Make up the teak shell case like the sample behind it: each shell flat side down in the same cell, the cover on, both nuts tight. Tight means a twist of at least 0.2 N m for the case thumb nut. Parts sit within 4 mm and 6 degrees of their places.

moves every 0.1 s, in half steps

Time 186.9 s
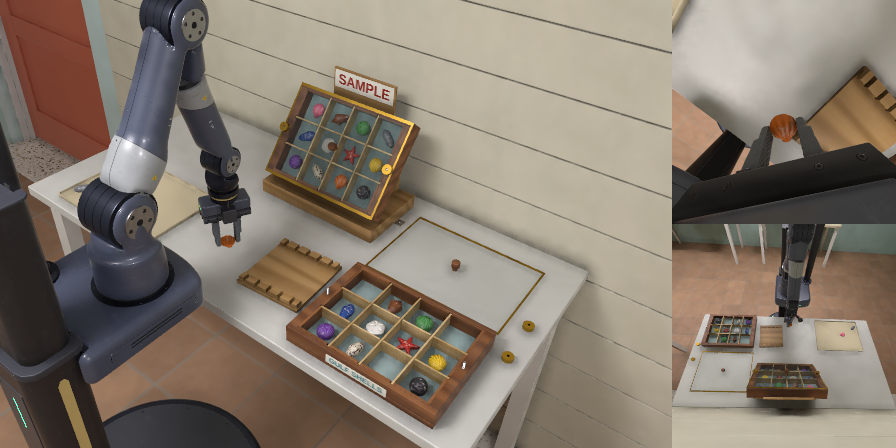C538 R444742540499600500592501540036e432601524

R589498425500506498500
R589498425498506499500
R589500425498506499500
R588500423500506498500
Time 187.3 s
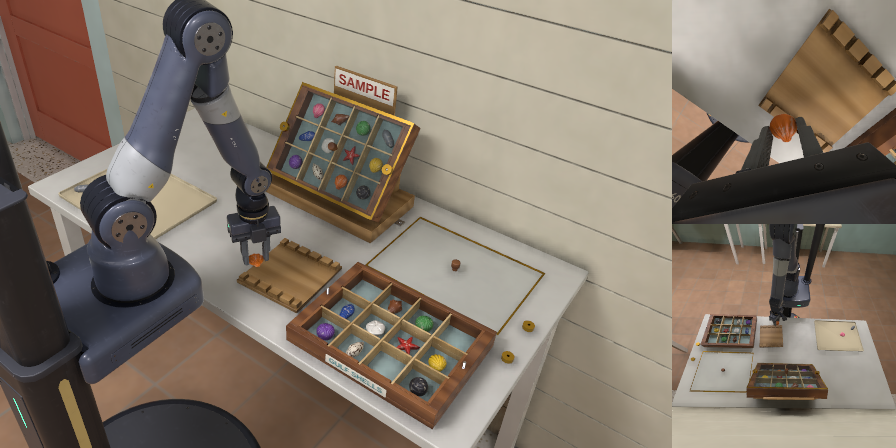C538 R462742523499600500593501536036e444601512

R588500423500506498500
R590500422498506499500
R589500425498506500500
R589498425498506500500
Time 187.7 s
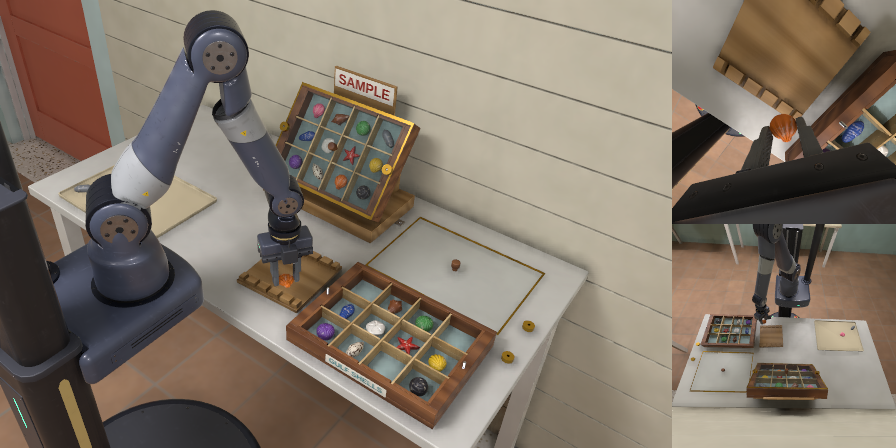C538 R480742507499600501595501532036e453604499

R588498423498506499500
R588500423498506499500
R589500425500506498500
R587500425500506500500
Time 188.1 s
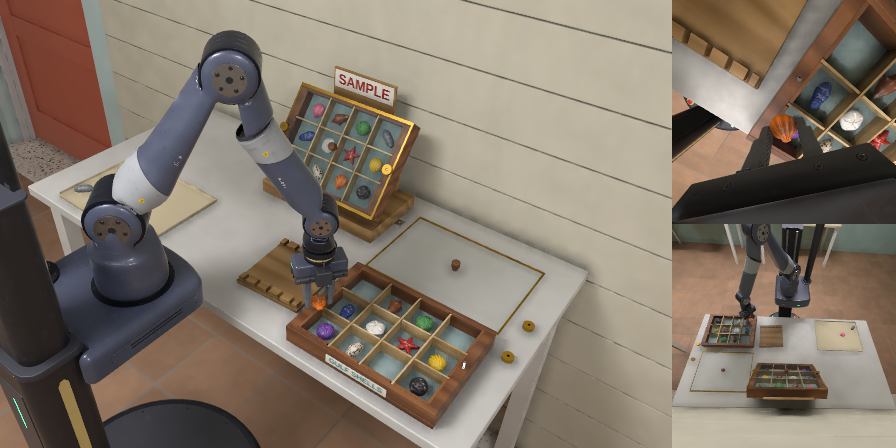C538 R499742491499600500596500528036e461608489

R587498425500506500500
R587498425498506499500
R587498425498506499500
R585500426500506498500
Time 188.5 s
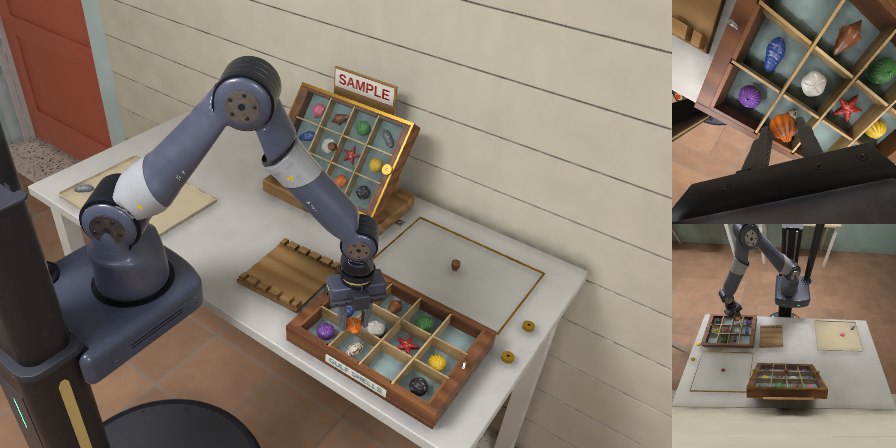C538 R518742474499600500597501523036e468615480

R578502431500504498500
R566506443500504498500
R542518463
R520526481500502500500
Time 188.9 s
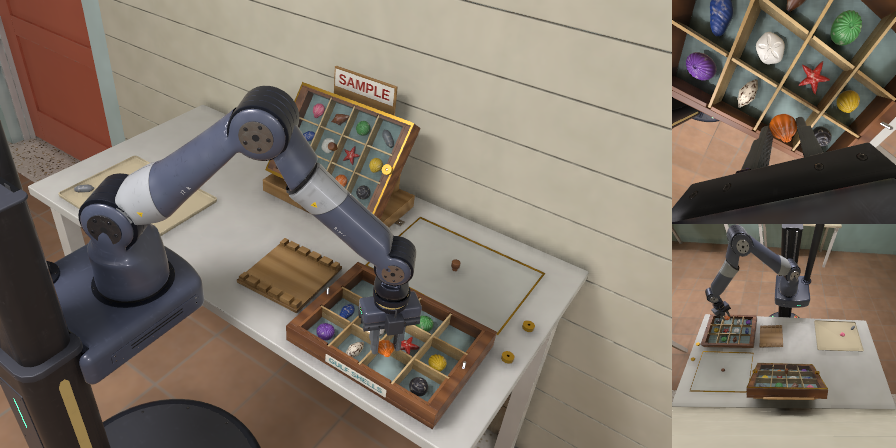C538 R532744462500600500598500520036e475624473

R505518495
hold
hold
hold
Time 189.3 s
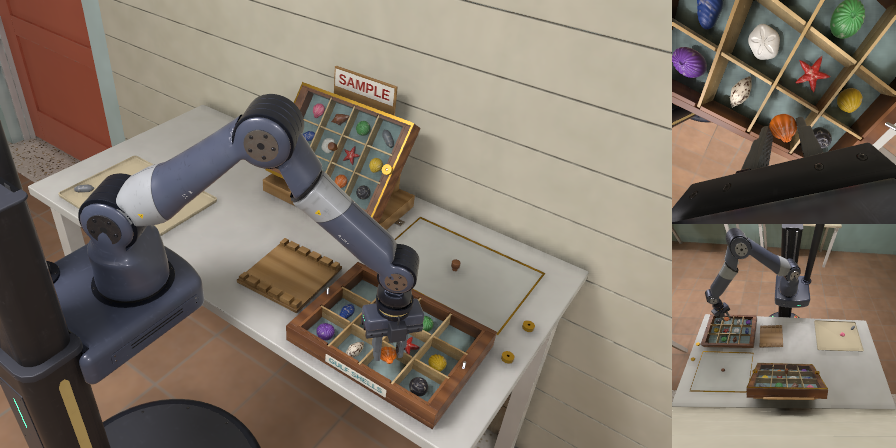C538 R533746461500600500598500520036e476626472

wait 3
R496500501
hold
R497498503
hold
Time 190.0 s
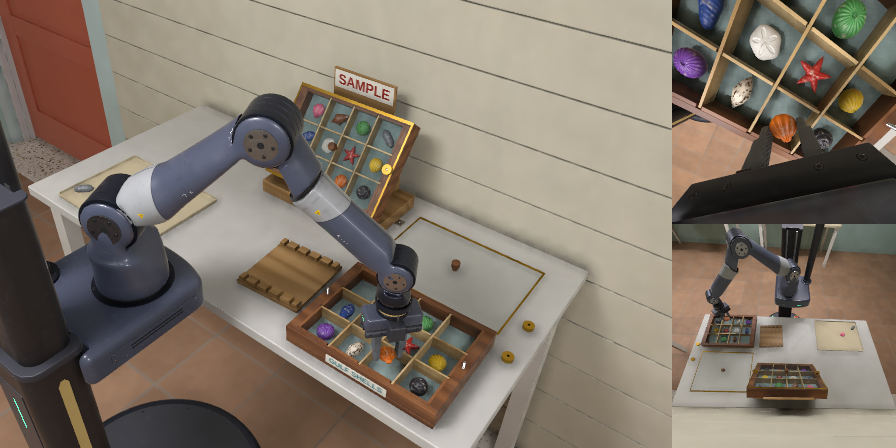C538 R532746461499600500598500520036e476625472

hold
R500510500
R500524500
R500540500
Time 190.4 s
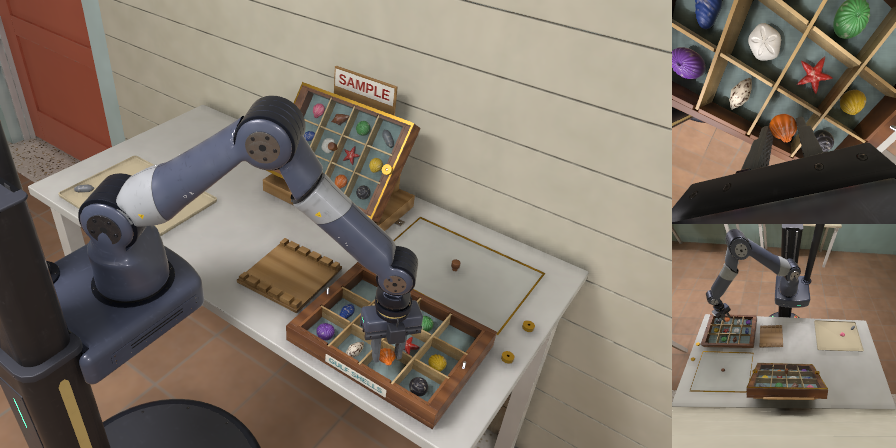C538 R532749462499600500598501520036e477627472

R498548500
R498540500
R500522500500500498510
R500508500500500500506
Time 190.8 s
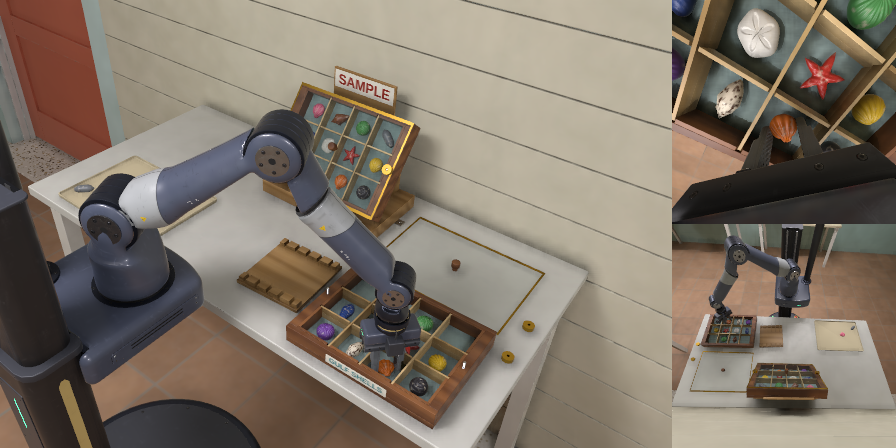C538 R532757462500600500598500520038e480632471

R498502500
hold
hold
hold
R498478500
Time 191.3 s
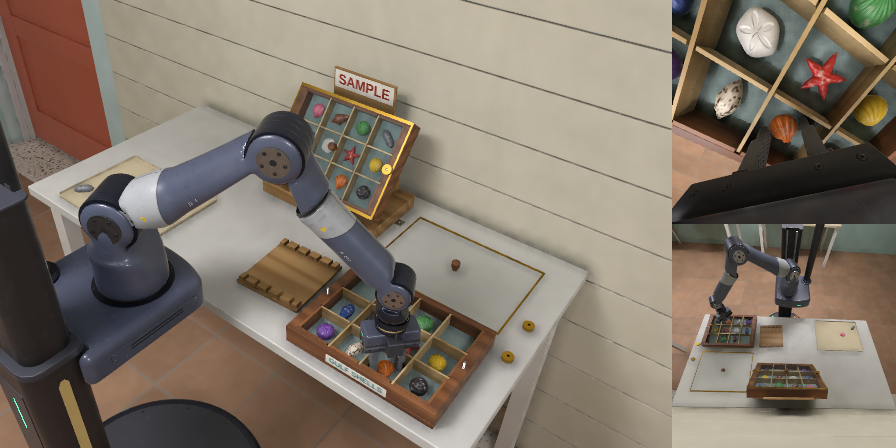C538 R532757462499600500598501520042e481633471

R499456502
R490436509
R480430517500496500511
R456448538500492500500
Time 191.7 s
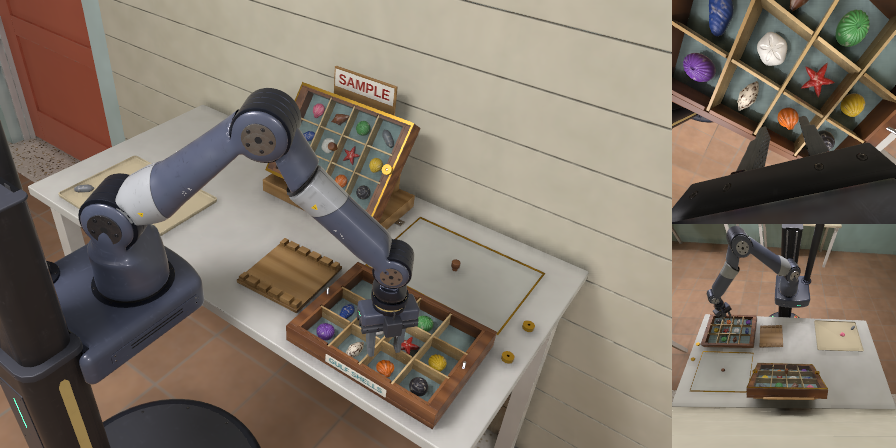C538 R529744464500600500598500522049e475624473

R434476557500490500500
R418492570500488500500
R415498572500486500500
R413500575500486500500
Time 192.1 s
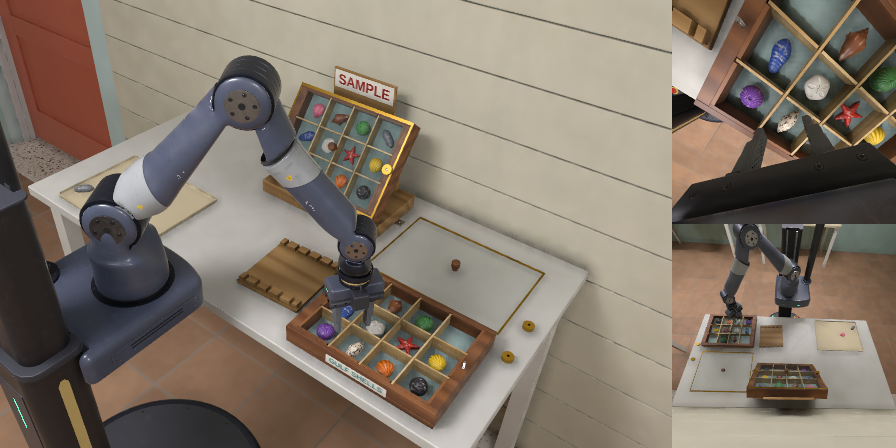C538 R512743479500600500595500531053e467614481

R414498577500486500500
R415498574500486502500
R415500574500486502500
R413500575500486500500
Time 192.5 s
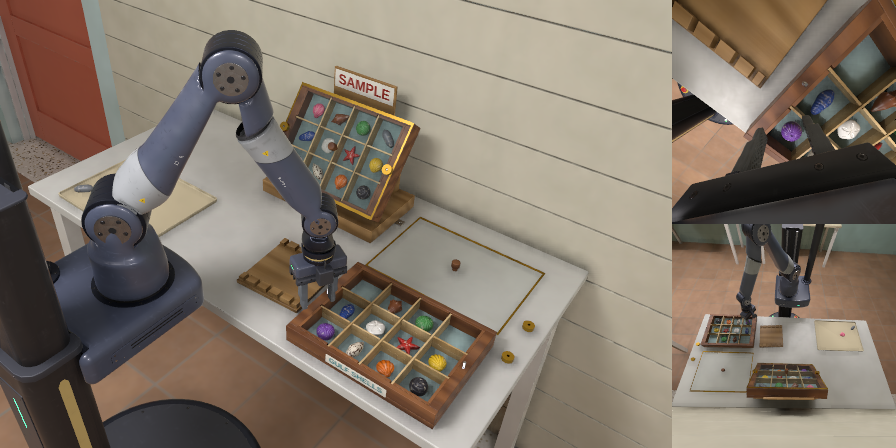C538 R494742496500600499591500541053e460607491

R413500575502486500500
R415500574502486501500
R415500574500486502500
R413500575500486502500
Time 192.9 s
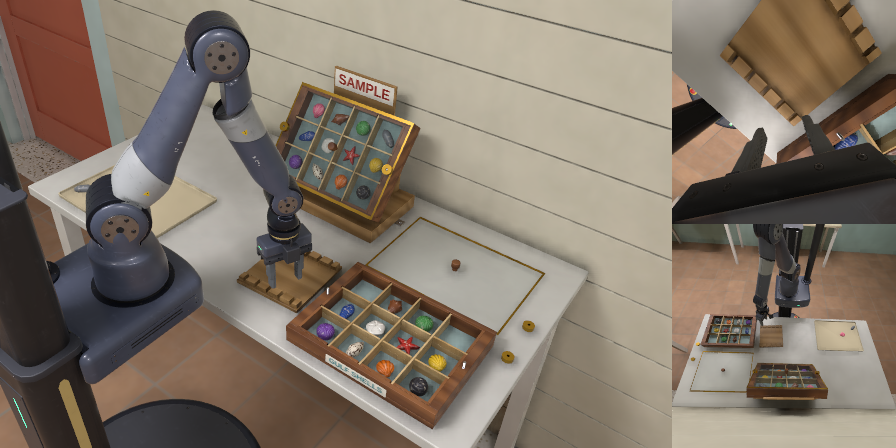C538 R475742512500600499586501550053e452604502

R415498574502486500500
R416498576502484501500
R414500577502484501500
R414500577500486502500
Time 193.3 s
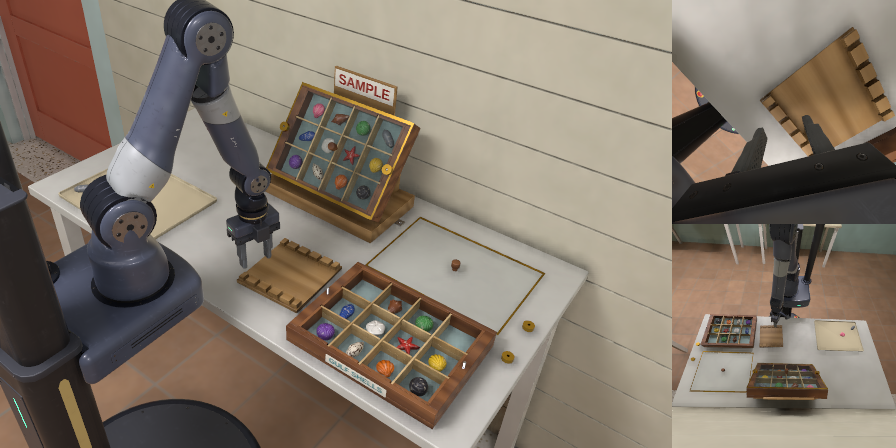C538 R457742528500600500580500560053e443602514

R414500577500486502500
R414500577502486501500
R414500577502486501500
R412500577502486501500
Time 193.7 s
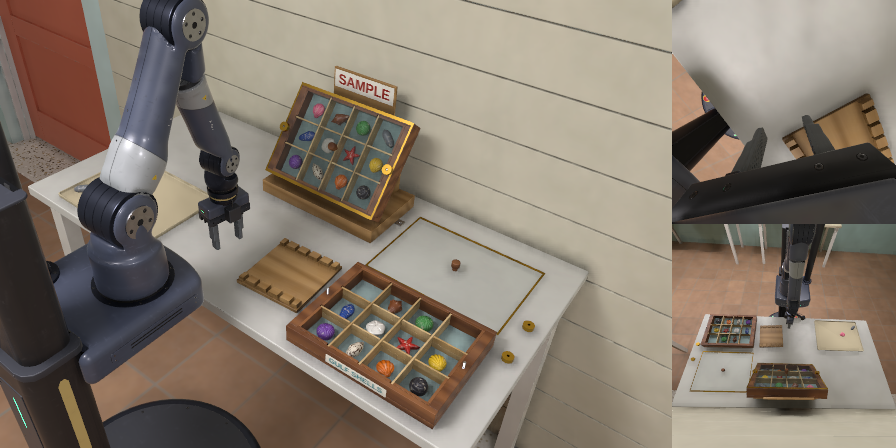C538 R439742544500600500573500568053e430601526

R412500577500486502500
R414500577500486502500
R414498577500486502500
R414498577502486501500
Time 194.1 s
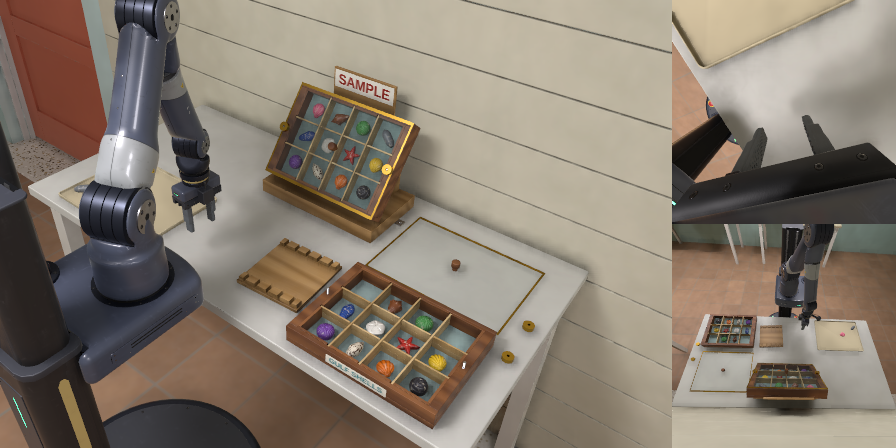C538 R420742560500600499566500575053e416603535

R414500577502486501500
R416500576500486502500
R414498577500486502500
R414498577500486502500
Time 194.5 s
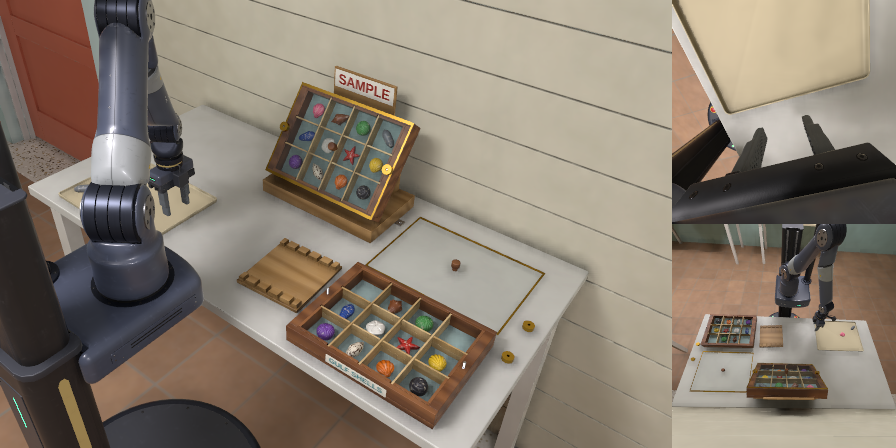C538 R402742576500600499557500582053e404606541

R416500576500486502500
R416500576500486502500
R413498575502486501500
R415498572502486501500
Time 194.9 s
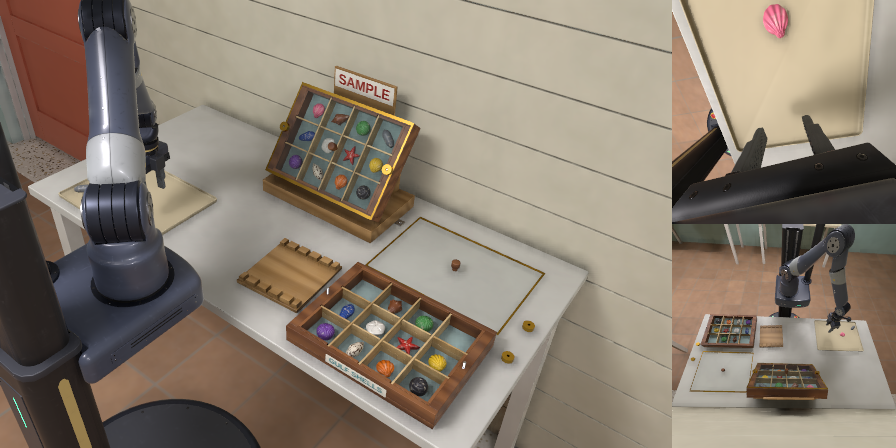C538 R383742593500600500548500587053e393612547

R415498574500486502500
R415498574500486502500
R419500571500486502500
R428504561502488501500
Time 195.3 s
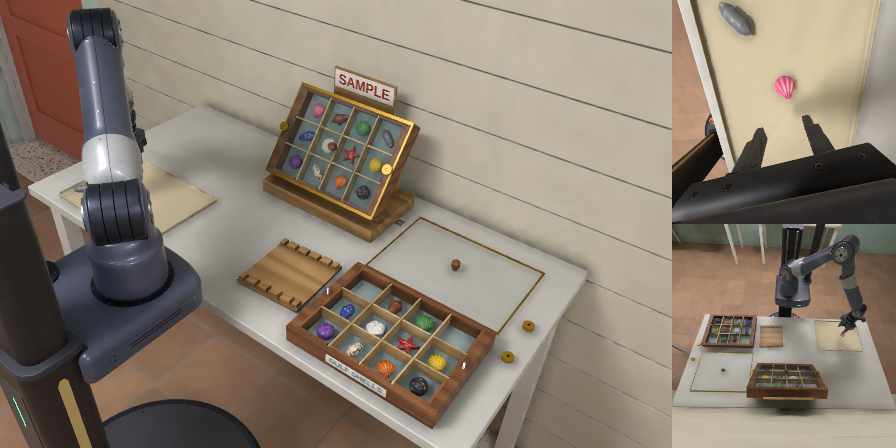C538 R365743609500600499539501592053e383620553

R440510550502490500500
R464518529500494500500
R487522514
R499514502
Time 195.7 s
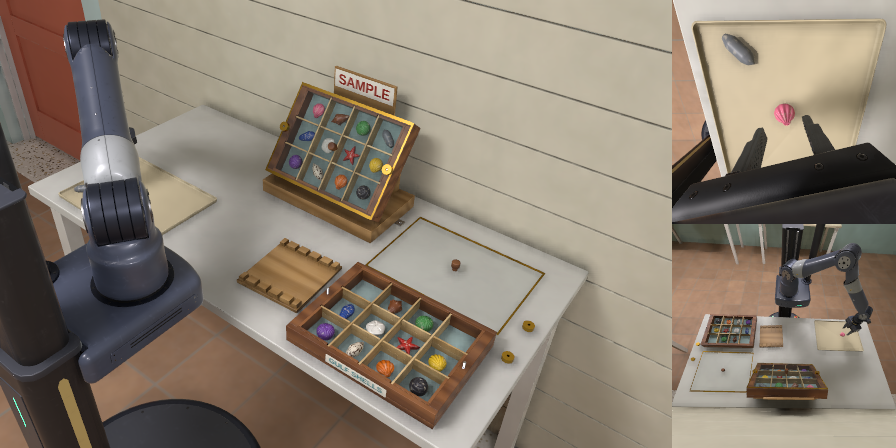C538 R359747615500600499536501593053e378628558

R500504500502500501500
R501498498
hold
R501498498
hold
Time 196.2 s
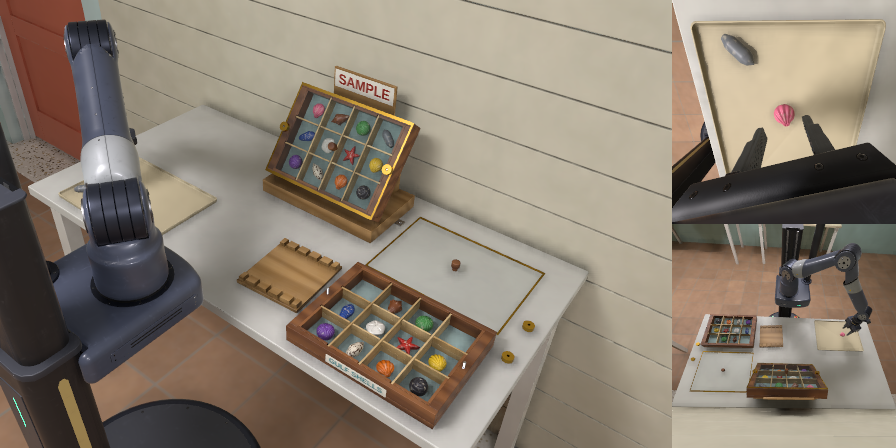C538 R359747615499600500536500593053e378628558

hold
hold
R503498497
hold
hold
R501498498
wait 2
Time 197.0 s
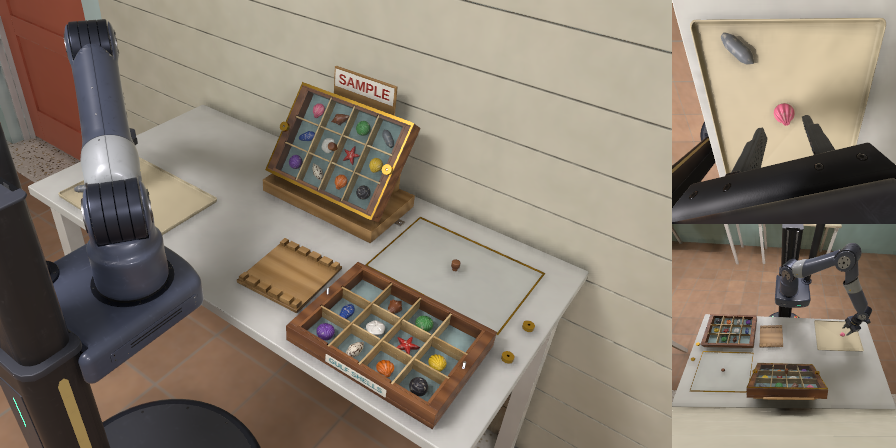C538 R359747615499600500536500593053e379628558

R500512498
R500528498
R500546500500502500500
R500554500500504500500
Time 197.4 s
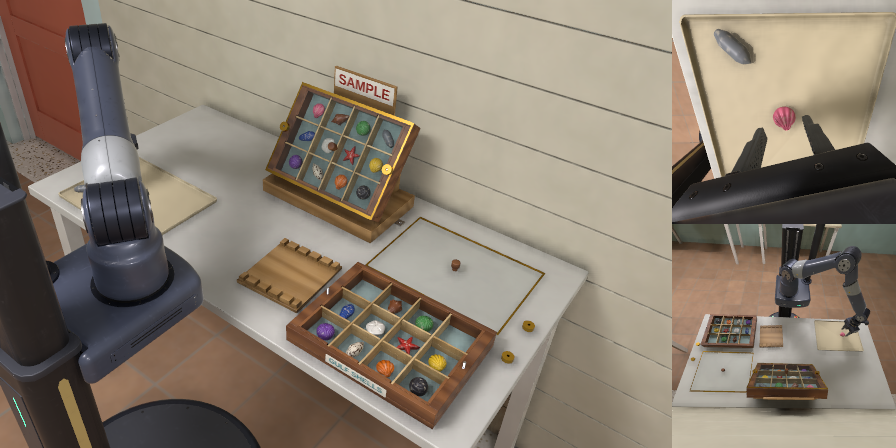C538 R359753615500600500536500593053e378632560

R500544500
R500526498
R501512498
hold
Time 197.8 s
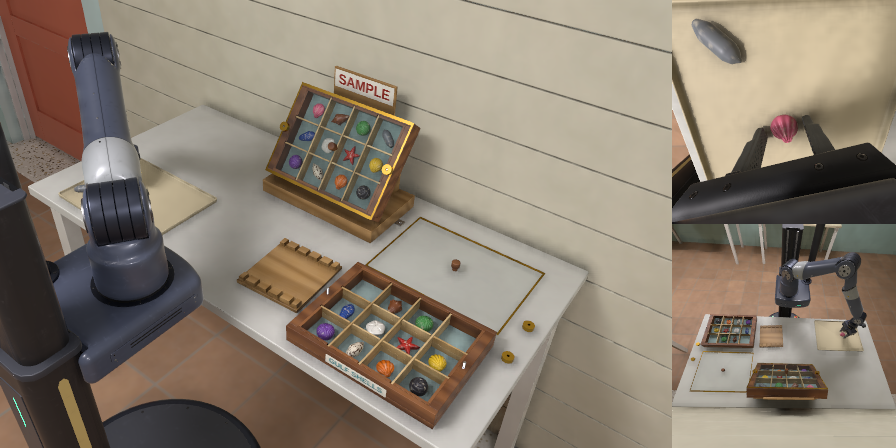C538 R359760615500600500537500593053e377637563

hold
R500498498500500500479
hold
hold
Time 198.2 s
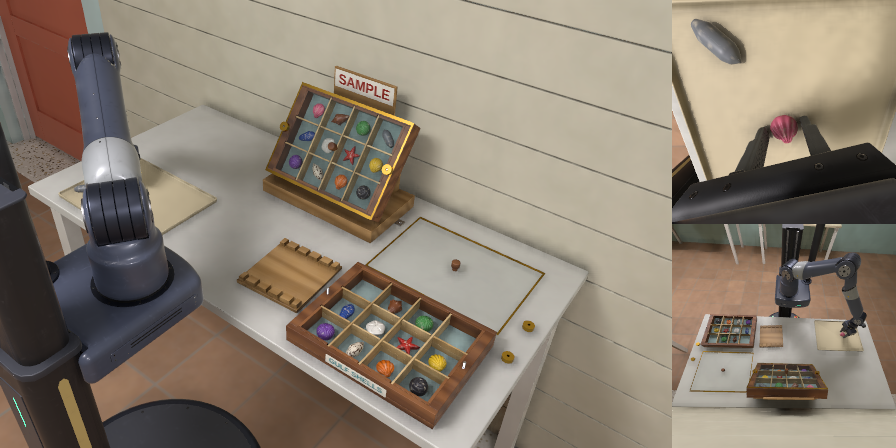C538 R359760615500600500537500593042e377637563

hold
hold
hold
R501498498500500500495
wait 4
R502478500
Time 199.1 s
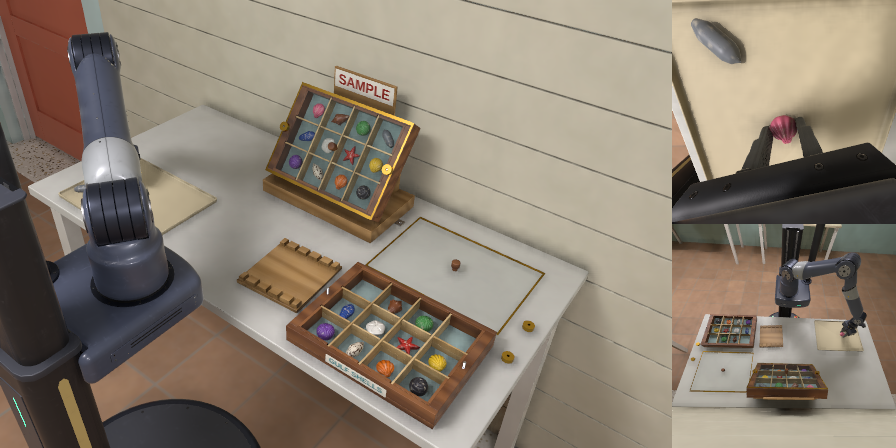C538 R359759615500600500537500593036e377637563

R501456498
R509430494
R521418485500502500500
R548434470
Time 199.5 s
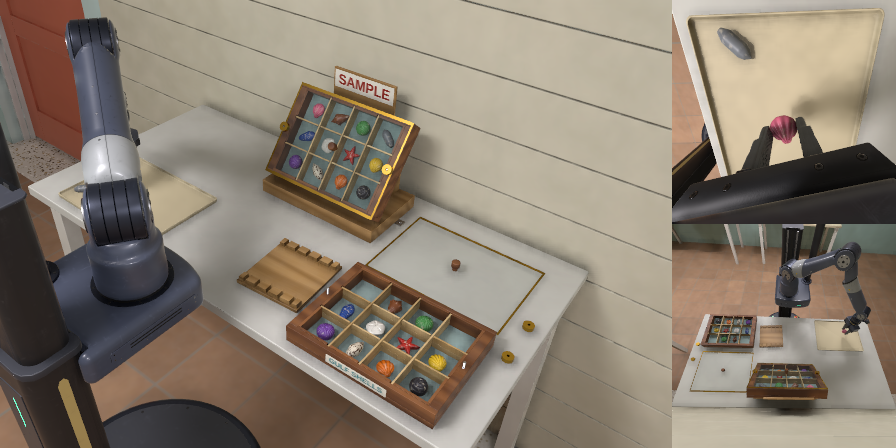C538 R362745613499600500538500593036e380627557

R575464455500504500500
R592486446
R595496444500504500500
R597498443500504500500
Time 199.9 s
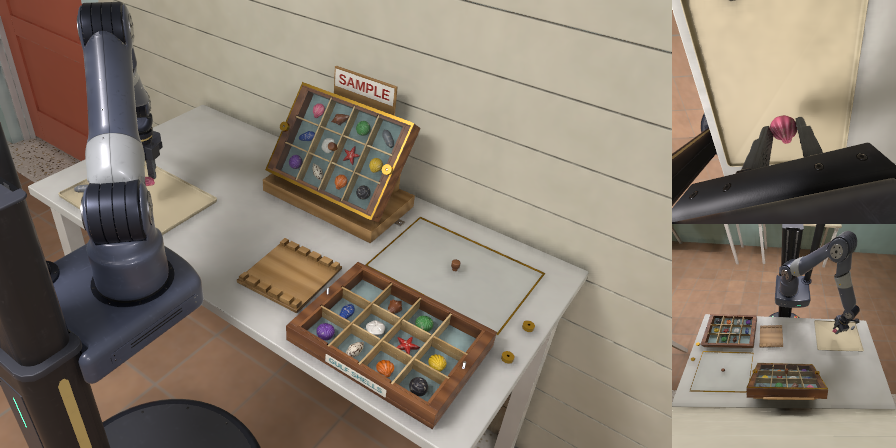C538 R381742601499600500541500591036e390617551

R599498441500504498500
R599498441500504498500
R599500441500504498500
R599500441500506498500
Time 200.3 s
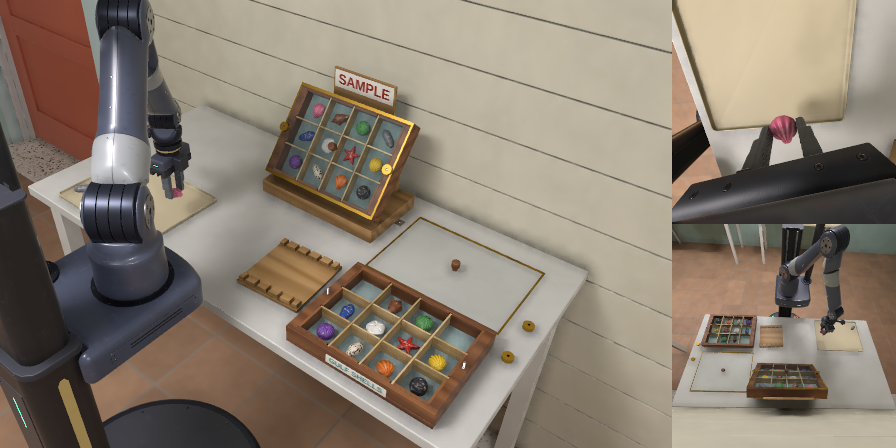C538 R403742589499600500543500590036e401611547

R599498441
R599498441500504500500
R599500441500504500500
R599500441500504498500
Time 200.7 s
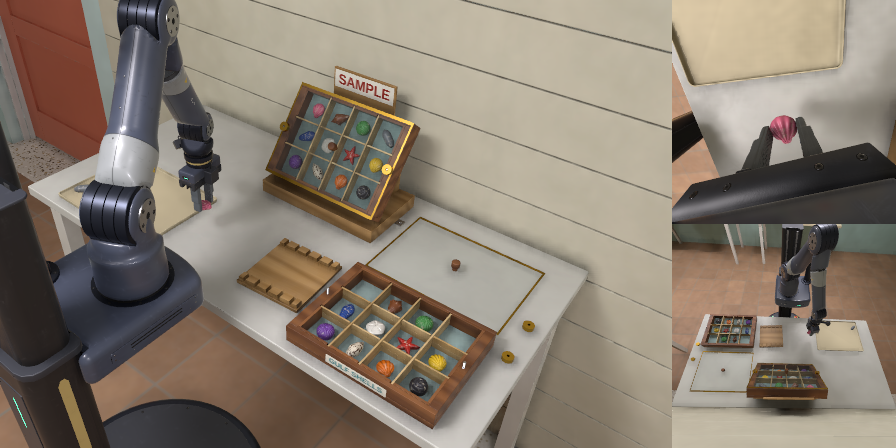C538 R423742576499600501546500589036e414607541

R599498441500504498500
R599498441500504498500
R599500441498506499500
R599500443
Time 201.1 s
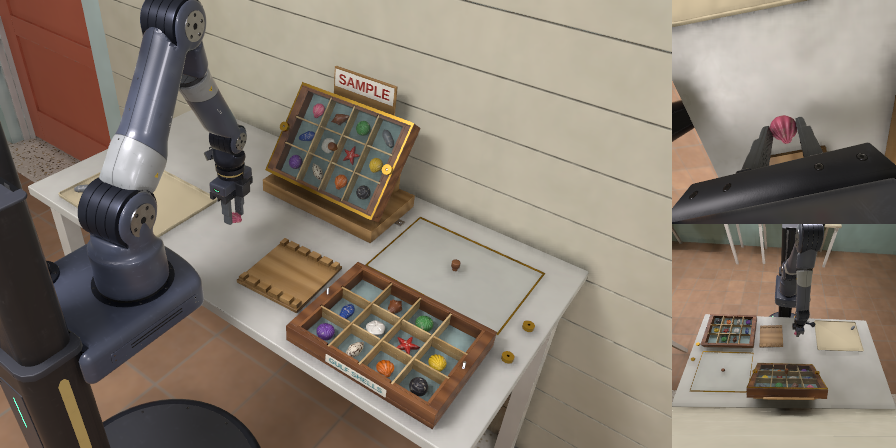C538 R444742564499600500549500587036e427606535

R599498443500504498500
R599498441500504498500
R599500441500504498500
R599500441500504500500
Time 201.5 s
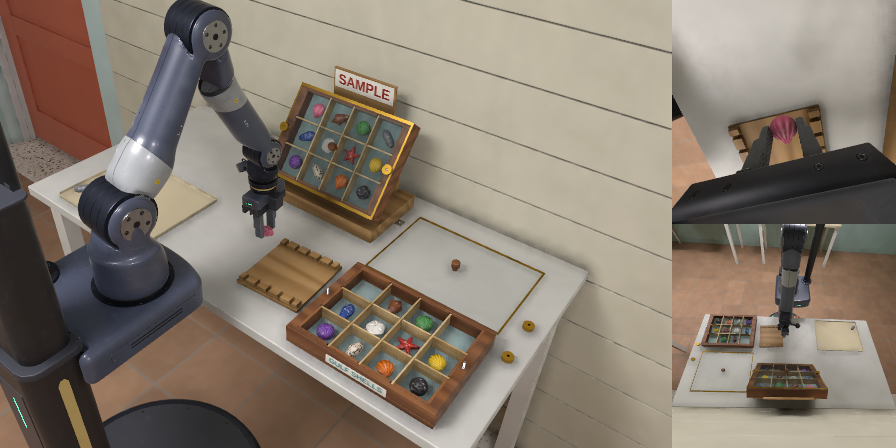C538 R465742551499600501552500586036e440606527

R601498440500504500500
R599498443500504498500
R599500443498506499500
R599500443
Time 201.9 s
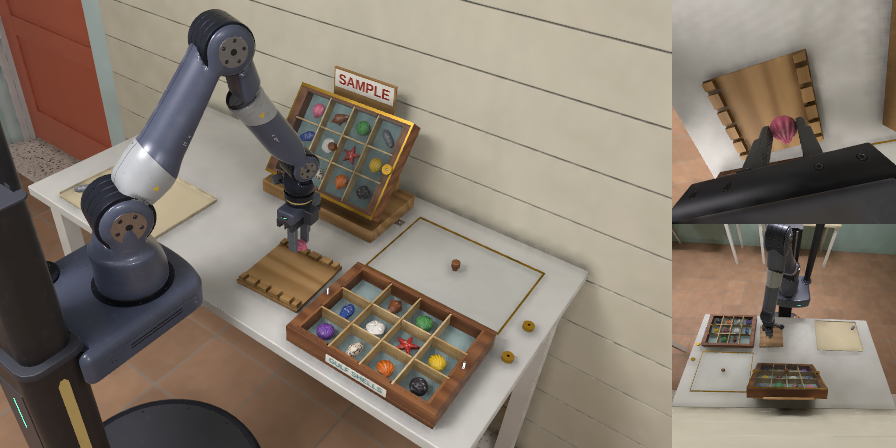C538 R486742539499600500555500584036e452608518

R599500443500504498500
R597498443500504498500
R597498441500504498500
R597498441500504498500
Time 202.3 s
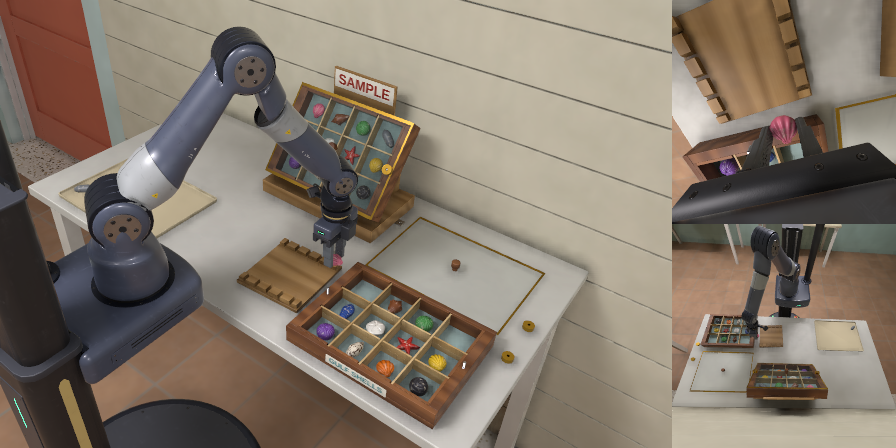C538 R508742526499600501557500582036e462613510

R595500444500504500500
R581508451498504500500
R563514462
R536518479500502498500
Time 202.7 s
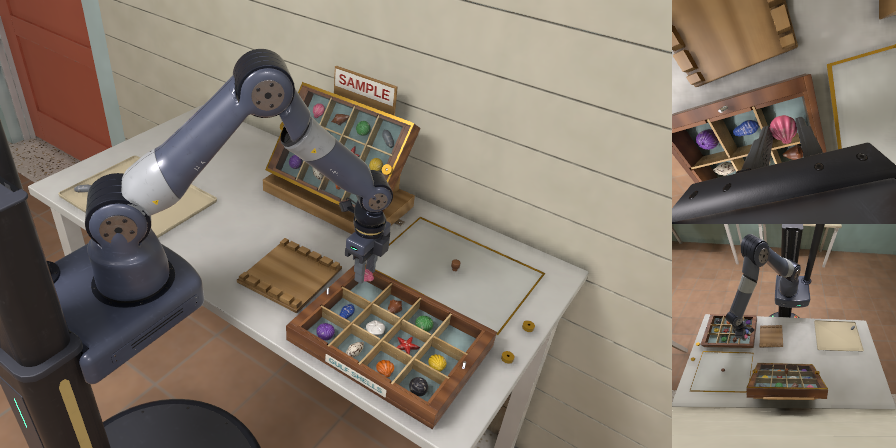C538 R524744517499600500559501581036e471620504

R513518493
R501512498
hold
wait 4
R496498501
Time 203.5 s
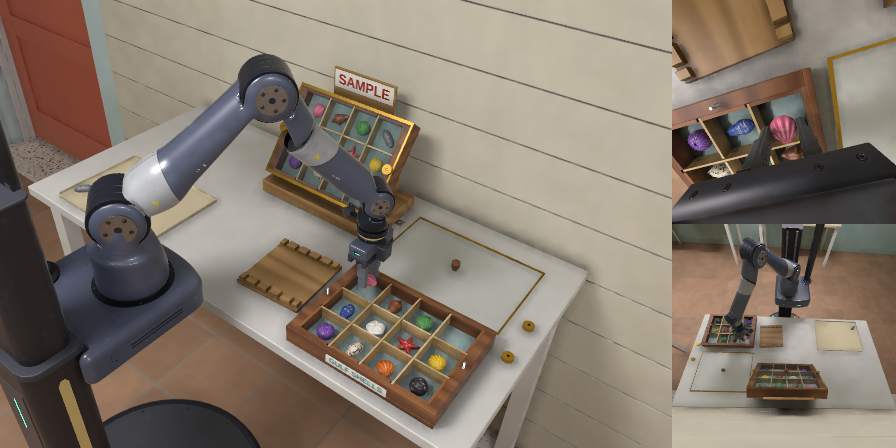C538 R524746516499600500559500580036e473622503

hold
hold
hold
R498512499
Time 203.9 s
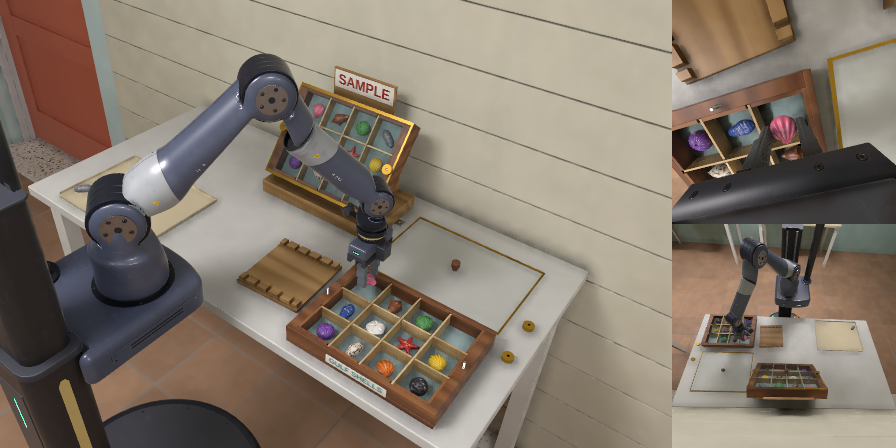C538 R524747517499600500559500580036e473622503

R498526499
R498540499
R500544498
R498538499
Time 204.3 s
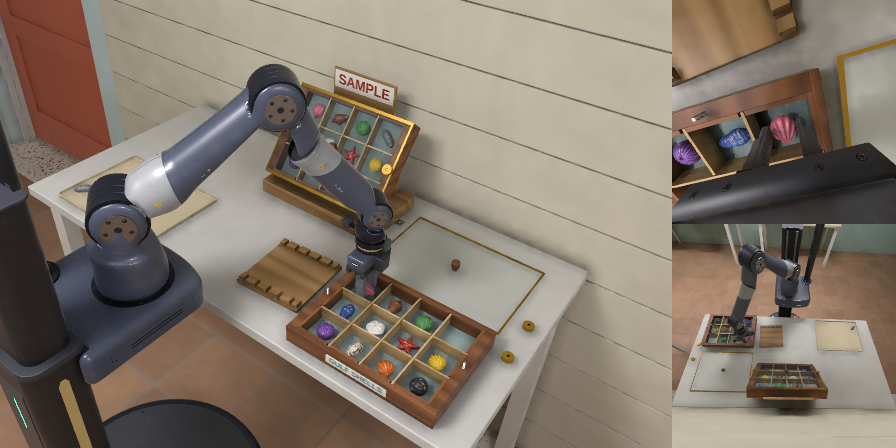C538 R524755516499600500559500580036e476627504

R498524500500500500510
R498510500500500500506
hold
hold
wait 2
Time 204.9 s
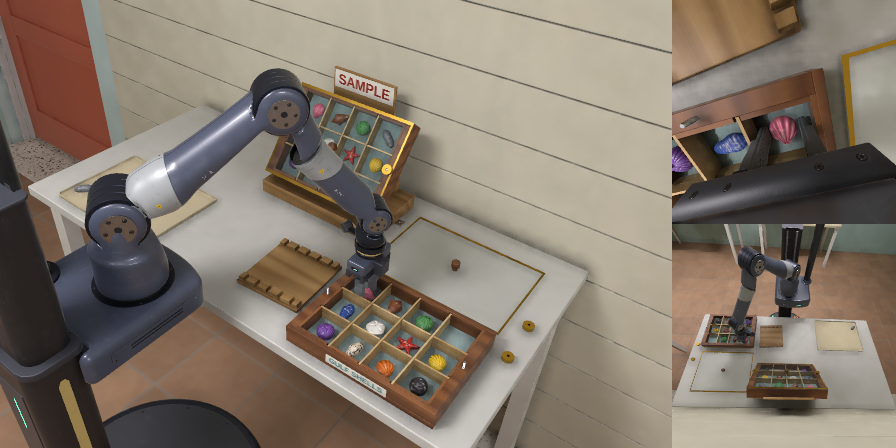C538 R524757516499600500559501580042e478629505

R500478498
R498456499
R489436505
R474430513500498500492
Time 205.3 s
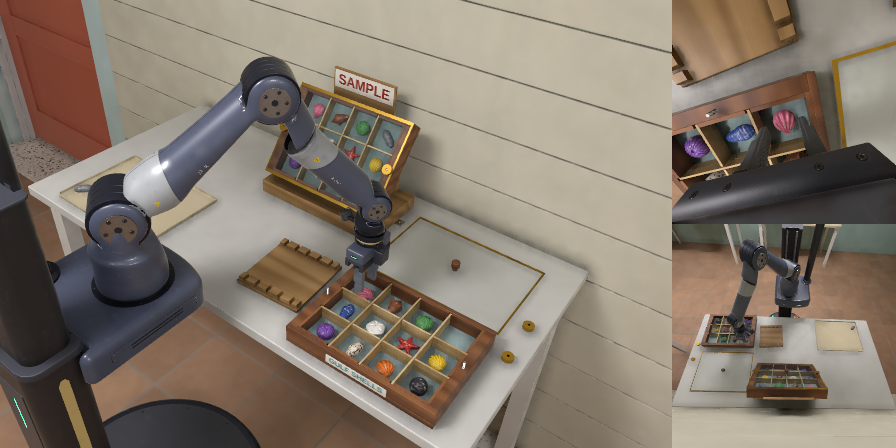C538 R523748517499600500559500581042e474624504

R447448526500494500500
R421474540500490500500
R407492548500488500500
R401498549500488500500
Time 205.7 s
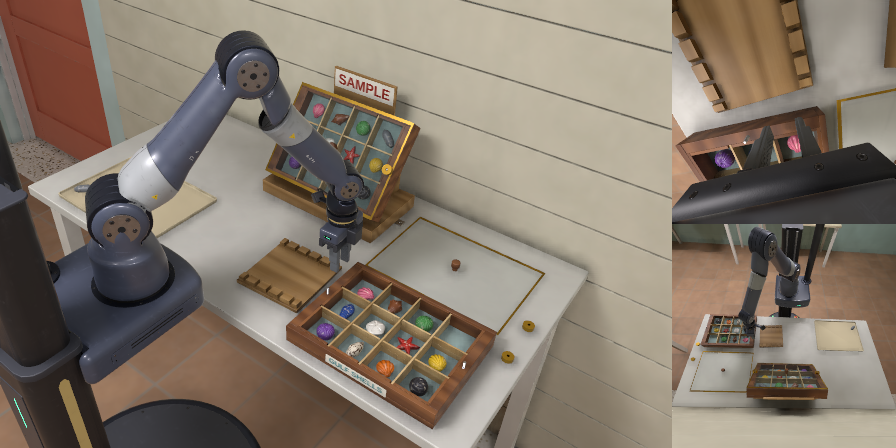C538 R506742526500600500553500585034e463614508

R397500550500488500500
R396500552502488501500
R397498552502488501500
R397498552500488502500
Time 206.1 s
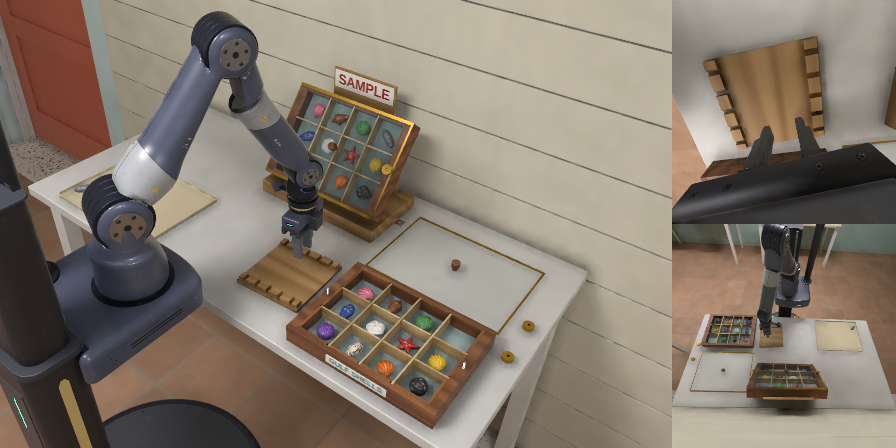C538 R484742537500600500545500589034e453608516

R397500552500488500500
R397500552500488500500
R397498552500488502500
R397500550502490501500
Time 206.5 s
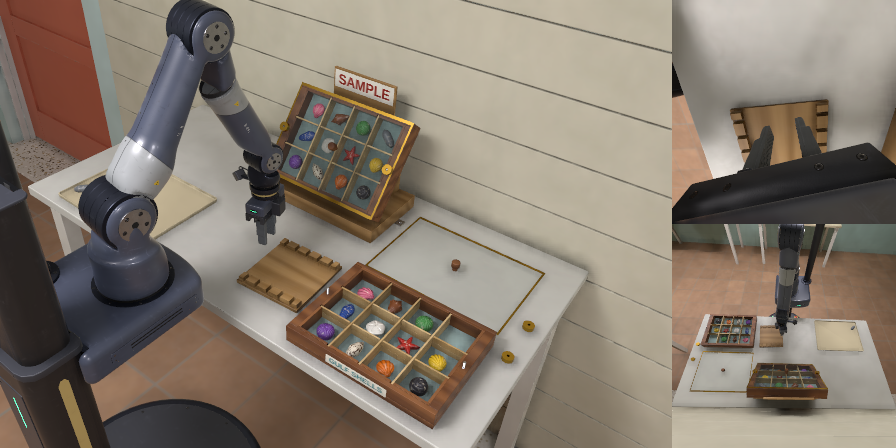C538 R461742548500600500537500593034e441605524

R399500550502490501500
R399500552500488502500
R398500554500488502500
R397500552500488502500
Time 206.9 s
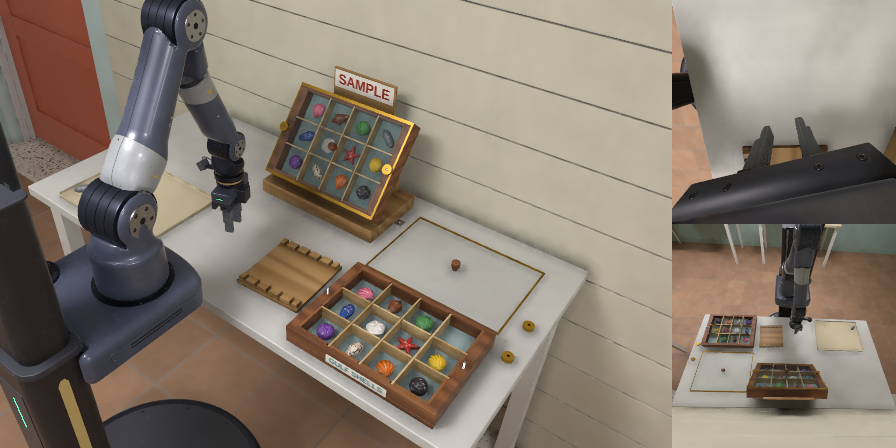C538 R440742559500600500529500596034e428604533

R397498550500488502500
R397498552502488501500
R397500552502488501500
R397500552500488502500
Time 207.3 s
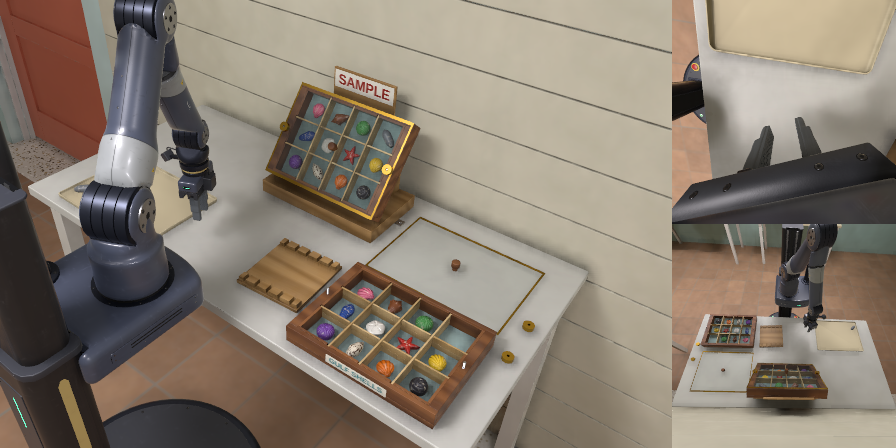C538 R418742570500600500520500598034e414605539

R398500554500488502500
R399498552500488502500
R397498552500490502500
R397498552500490502500
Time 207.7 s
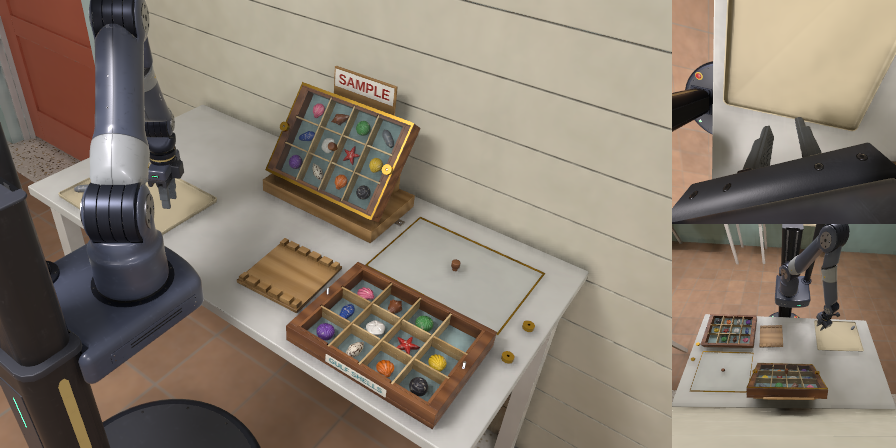C538 R396742582500600500512500599034e400608543

R398500554500488502500
R399500552500488502500
R399498552500488502500
R399498552500488502500
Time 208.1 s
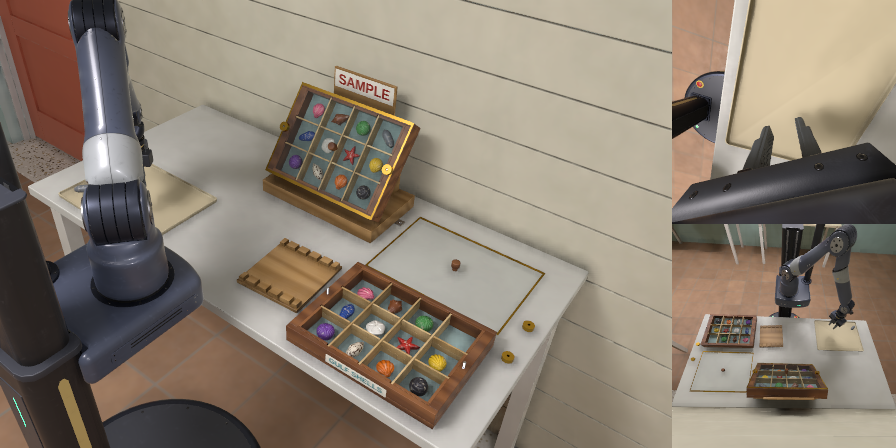C538 R374742593500600500503500600034e388613547

R399498550500488502500
R401498549502488501500
R401498549502488501500
R401500549500488500500
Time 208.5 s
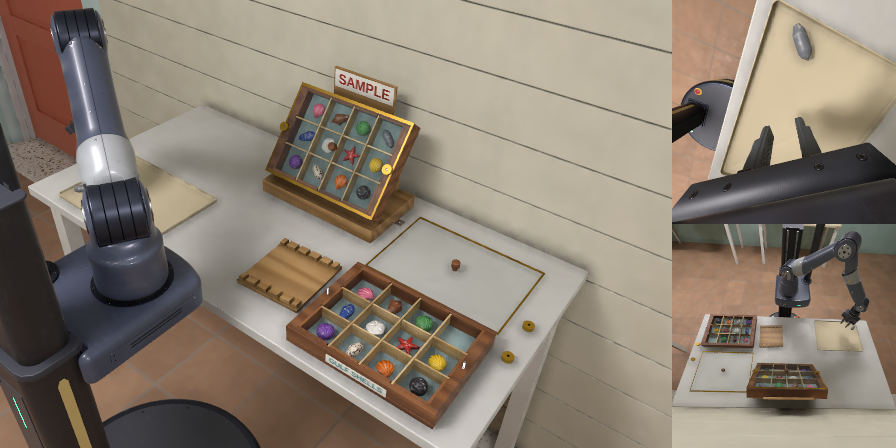C538 R352742604500600500494500600034e376620551

R399500550500488500500
R403500549500490502500
R415504541500490502500
R434512533500492502500
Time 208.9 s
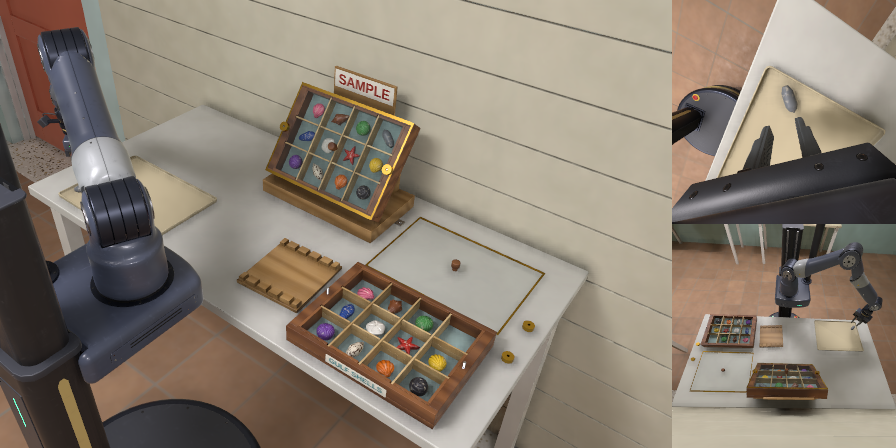C538 R332743614500600500486500599034e366632555

R462518520
R485520508502498501500
R496512501
hold
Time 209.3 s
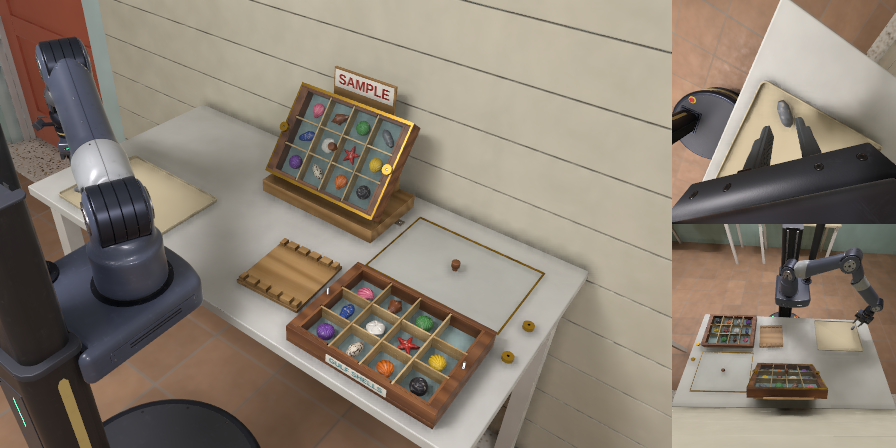C538 R329747616499600500484500599034e363638557

hold
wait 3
R504498499
R506498499
hold
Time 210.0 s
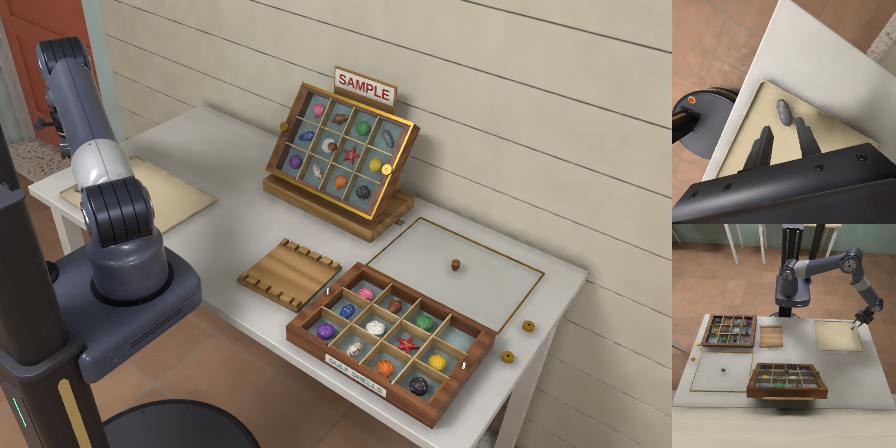C538 R329747617499600501485499599034e363637557

hold
hold
R500512498
R501528498500498500500
R502546500
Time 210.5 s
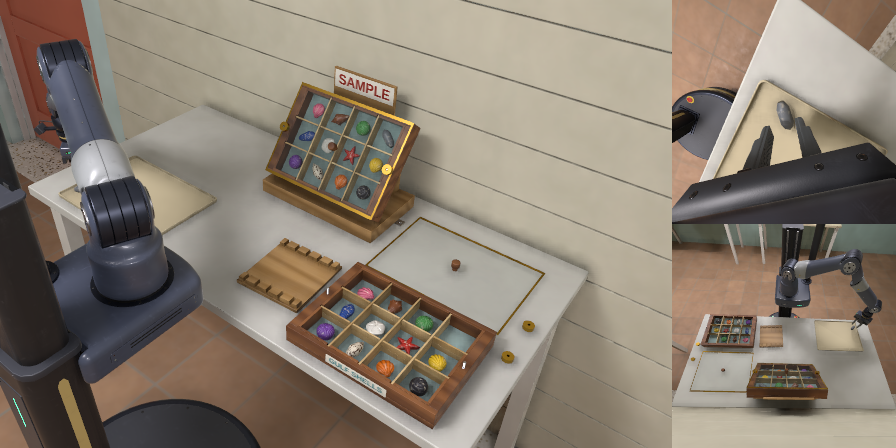C538 R329751616499600500484500599034e362639558

R502552501500498500500
R502544500500498500500
R502526500500498500500
hold
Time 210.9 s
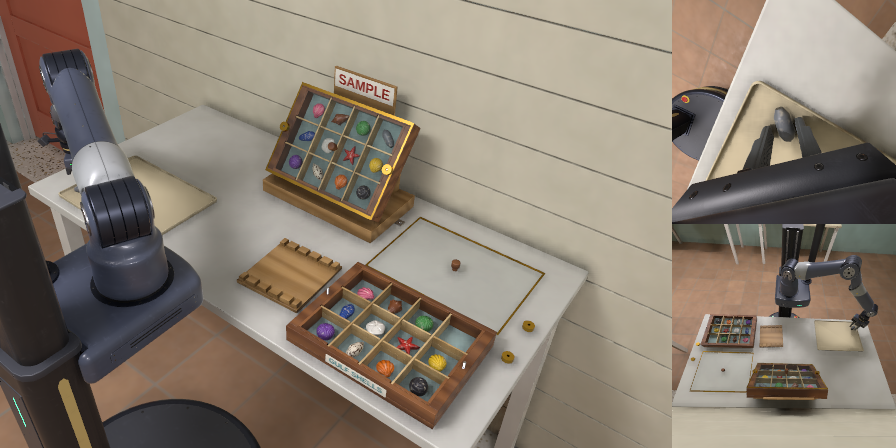C538 R329759617500600500482500598034e361646560

R501502498
hold
R500498498500500500485
R500498500
